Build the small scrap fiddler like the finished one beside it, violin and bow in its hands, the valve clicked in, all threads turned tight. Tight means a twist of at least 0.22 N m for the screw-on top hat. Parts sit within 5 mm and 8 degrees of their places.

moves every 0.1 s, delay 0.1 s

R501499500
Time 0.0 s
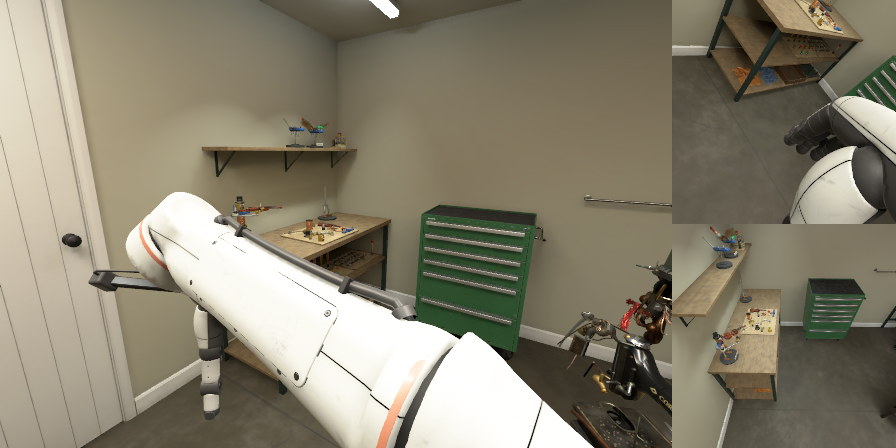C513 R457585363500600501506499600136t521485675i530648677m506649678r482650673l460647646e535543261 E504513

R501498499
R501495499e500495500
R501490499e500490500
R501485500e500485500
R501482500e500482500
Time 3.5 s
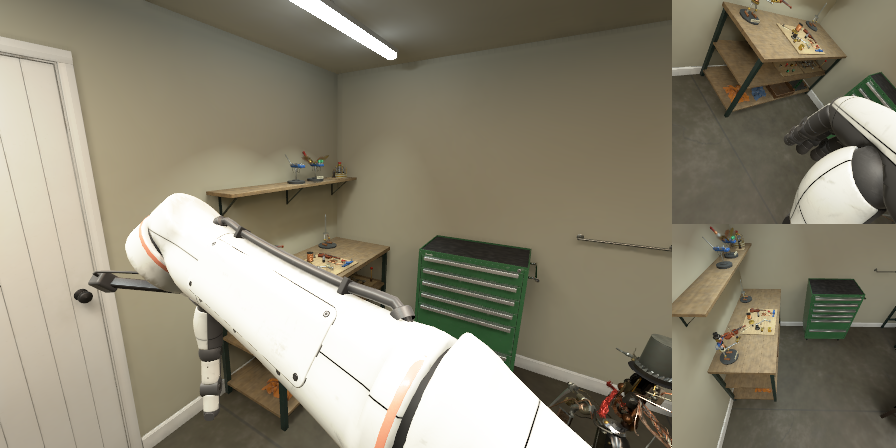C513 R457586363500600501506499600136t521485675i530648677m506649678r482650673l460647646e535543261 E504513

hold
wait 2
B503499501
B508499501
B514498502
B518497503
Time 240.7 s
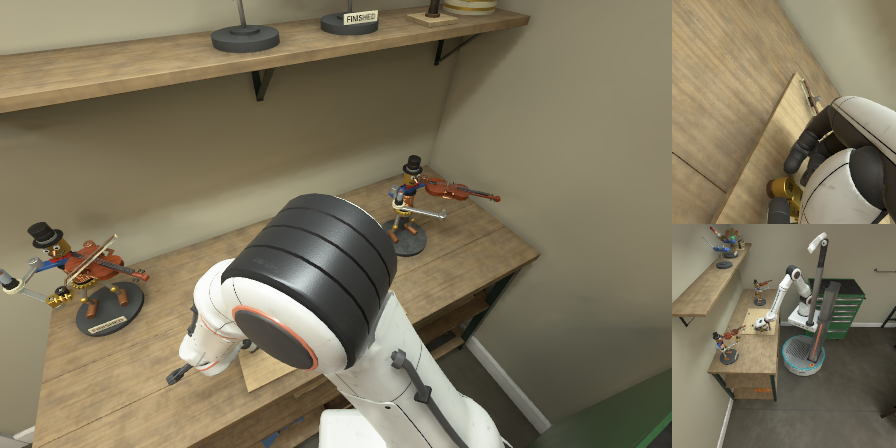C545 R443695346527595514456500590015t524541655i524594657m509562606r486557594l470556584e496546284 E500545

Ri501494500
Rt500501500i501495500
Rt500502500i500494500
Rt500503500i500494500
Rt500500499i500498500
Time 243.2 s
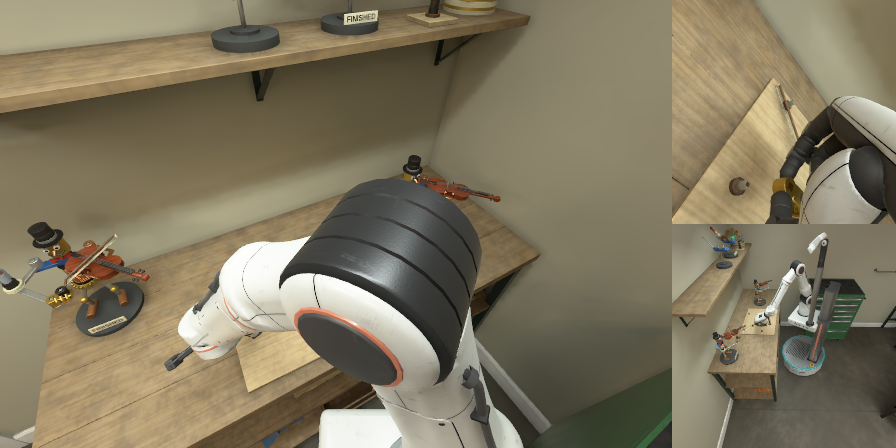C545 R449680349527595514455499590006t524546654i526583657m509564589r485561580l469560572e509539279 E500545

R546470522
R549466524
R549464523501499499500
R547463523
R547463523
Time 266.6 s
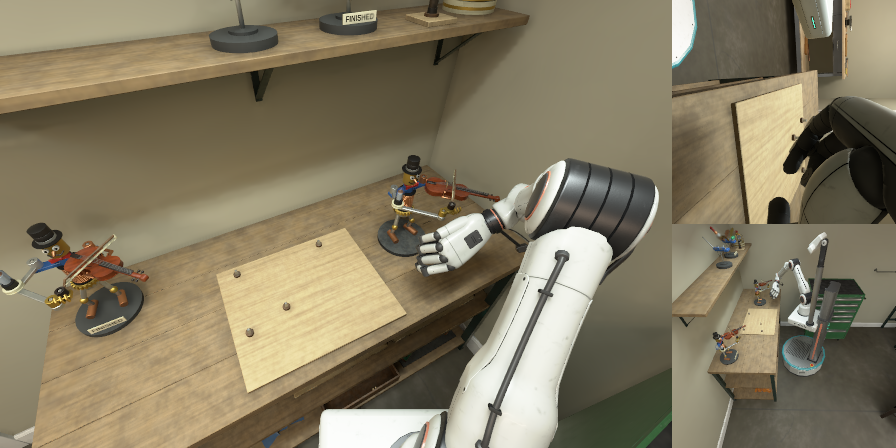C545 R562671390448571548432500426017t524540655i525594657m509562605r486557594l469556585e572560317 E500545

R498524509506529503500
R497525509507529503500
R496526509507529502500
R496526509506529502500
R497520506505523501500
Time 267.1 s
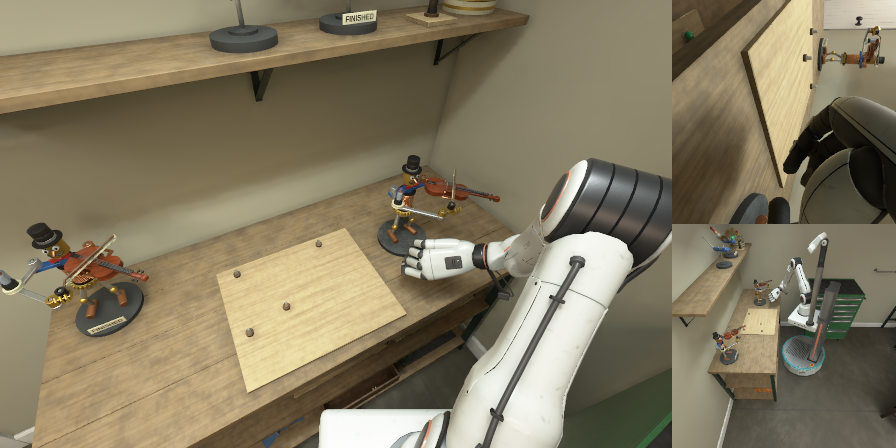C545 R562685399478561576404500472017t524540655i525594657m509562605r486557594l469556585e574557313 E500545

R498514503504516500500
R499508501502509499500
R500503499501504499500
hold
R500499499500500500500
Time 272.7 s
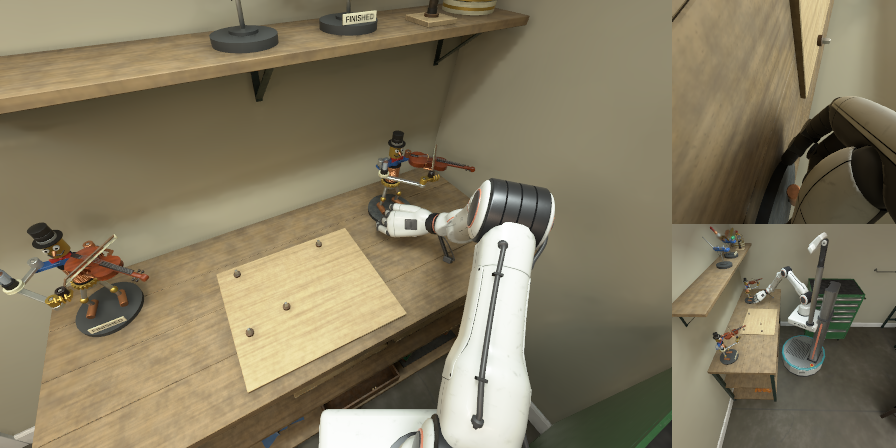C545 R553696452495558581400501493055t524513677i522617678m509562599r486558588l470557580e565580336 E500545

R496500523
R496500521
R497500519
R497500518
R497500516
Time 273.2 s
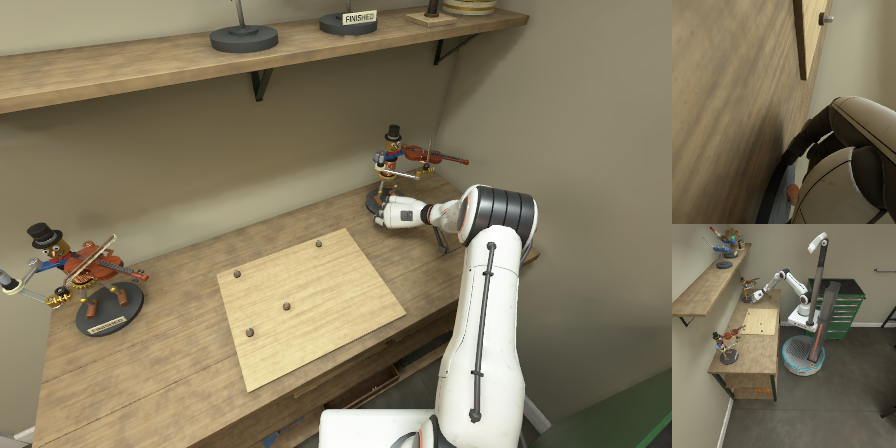C545 R552696461495558581400501493055t524513677i522617678m509562599r486558588l470557580e564586340 E500545

R497500514
R498500511
R499500509
R499500507
R499500506
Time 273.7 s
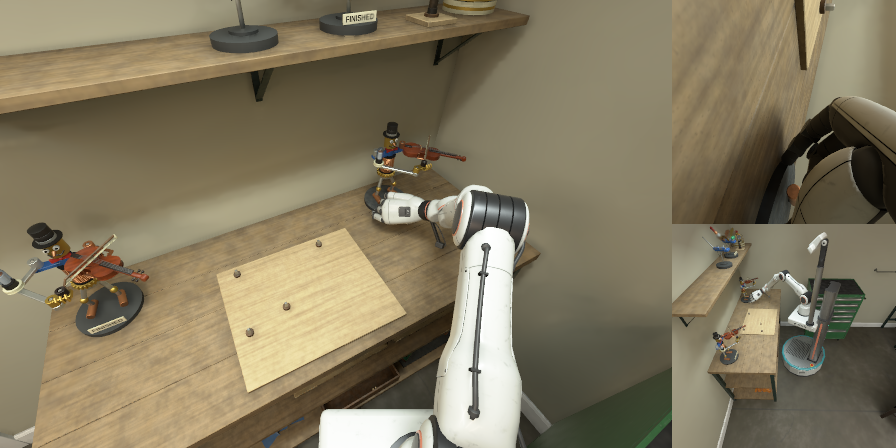C545 R551696465495558581400501493055t524513677i522617678m509562599r486558588l470557580e563590341 E500545

R499500505
hold
hold
hold
R501499496
R502498488
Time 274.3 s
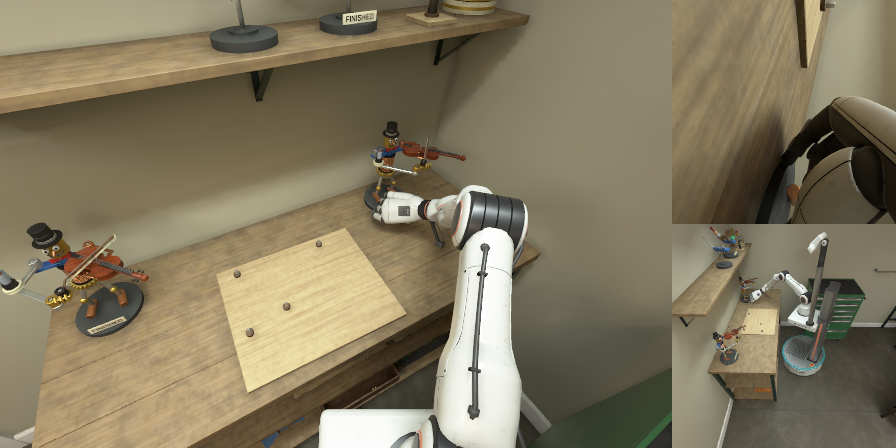C545 R551696466495558581400501493055t524513677i522617678m509562599r486558588l470557580e563590342 E500545

R504496477t500508499i500495499m500500499r499500499l500500499
R507493468t499496500i499505500m500500506r500498504l500498504
R511491459t499495500
R510491464
R506495481i500502500r500501502l501501502
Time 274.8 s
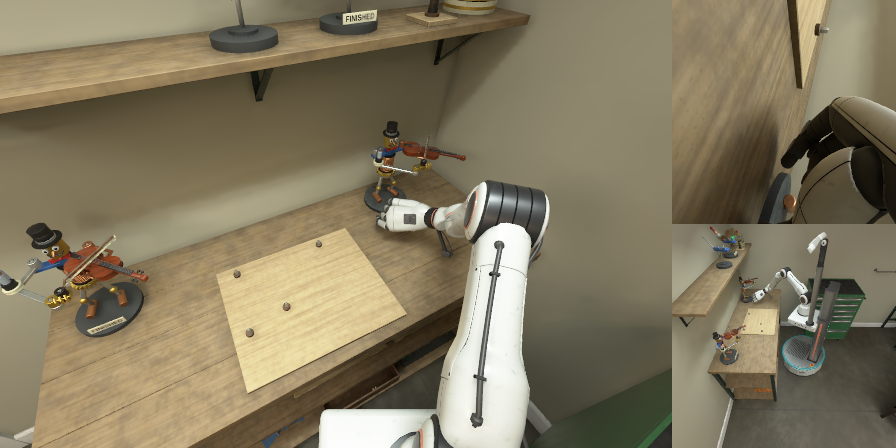C545 R554693452495557582400501493048t522519677i521614678m509562604r486556591l469555583e565580336 E500545

R500499496r500501502
hold
R500499499
Rt500499500i500501500
R502497492501500500500t500493500i500506500
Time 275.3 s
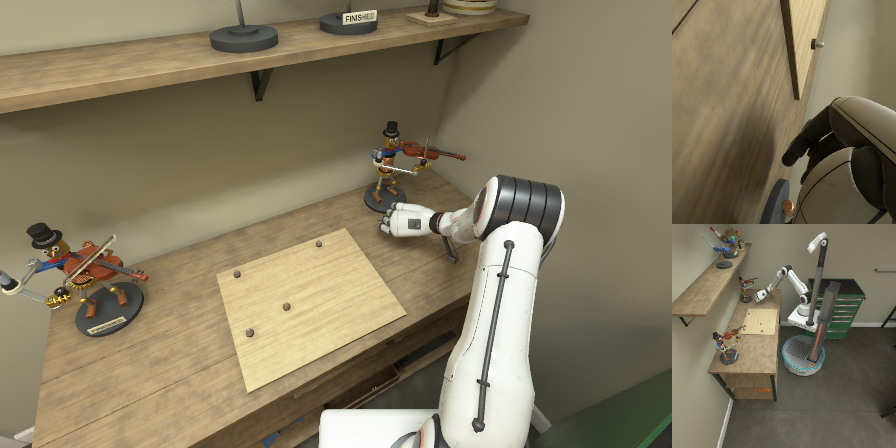C545 R555693448494557582400501493051t521517677i521616678m509562605r486557594l470556585e566577334 E500545

R505494482502501500500t500488500i500512500
R510490470505502500500t500484500i500516500
R513486462508503500500t500484500i500516500
R516482459510504501500
R517478460511504501500
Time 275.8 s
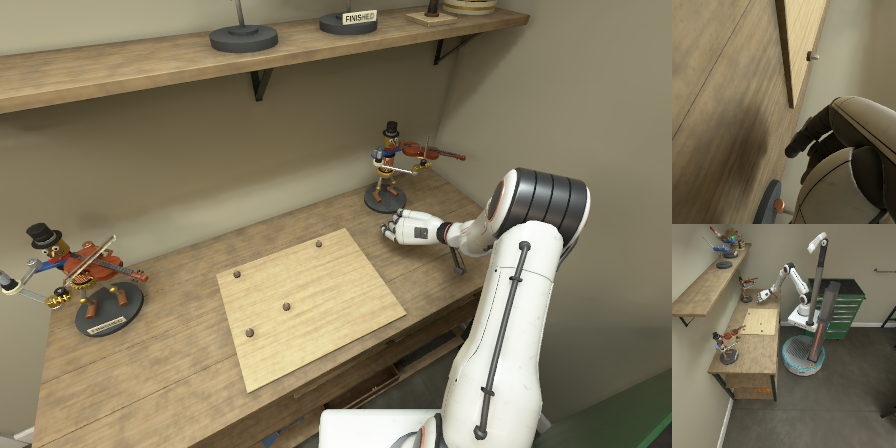C545 R559688436497551586400501496076t521500677i521634678m509562605r486557594l470556585e568569327 E500545

R518473463511504501500
R518467467511505501500
R517463472511505501500
R516459476511504501500
R513457482510504500500
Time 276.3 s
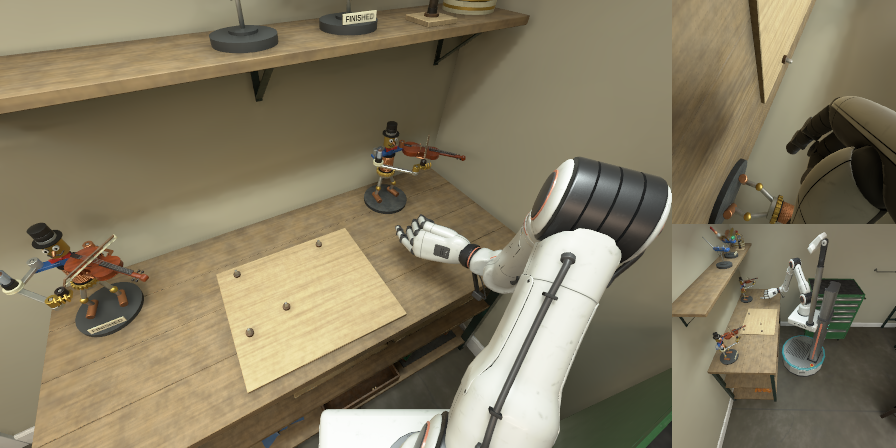C545 R569672417504532595400499505084t521495677i521638678m509562605r486557594l470556585e572557314 E500545

R510457488510504500500
R507462493509504501500
R505468496508503501500
R502476498506502500500
R501484499504501500500
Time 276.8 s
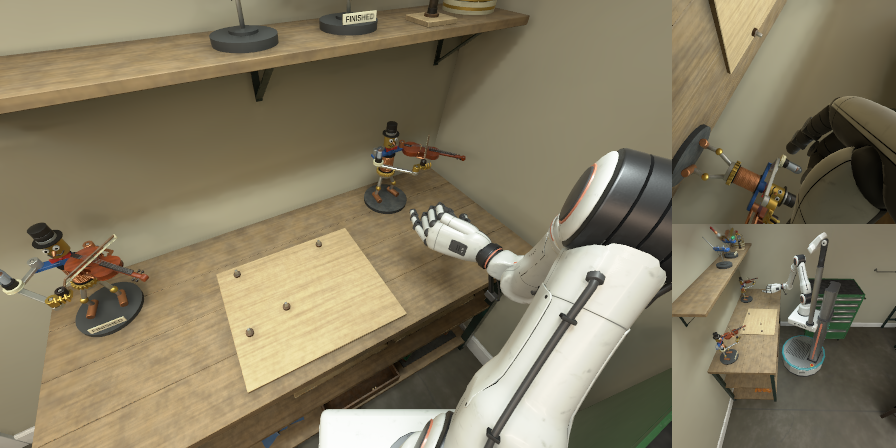C545 R575650411511516598401497512084t521495677i521638678m509562605r486557594l470556585e569547302 E500545

R500492499
R500496500
R500499500501500500500
hold
hold
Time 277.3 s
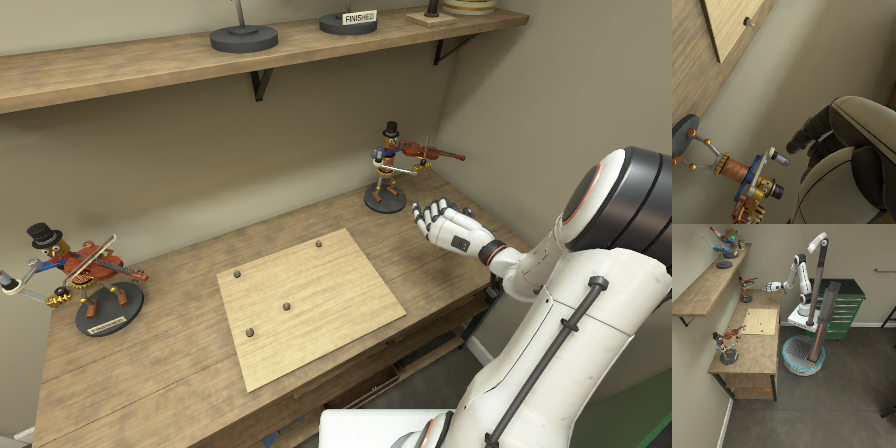C545 R575645411512513598401496512084t521495677i521638678m509562605r486557594l470556585e568546300 E500545

hold
hold
hold
hold
hold
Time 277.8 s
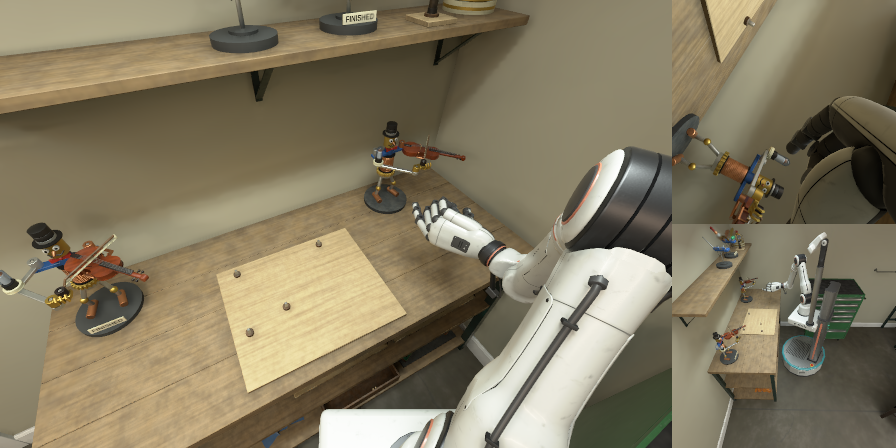C545 R575645411512512599401496512084t521495677i521638678m509562605r486557594l470556585e568546301 E500545

hold
hold
hold
hold
hold
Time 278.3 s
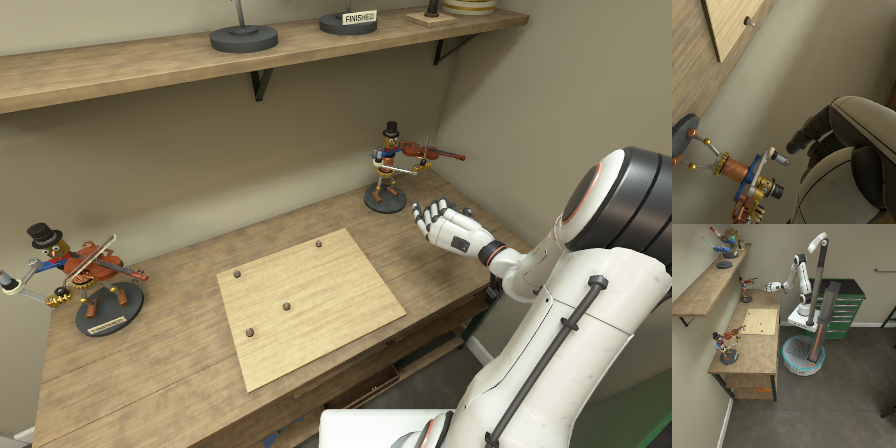C545 R575645411512512599401496512084t521495677i521638678m509562605r486557594l470556585e568546301 E500545

done
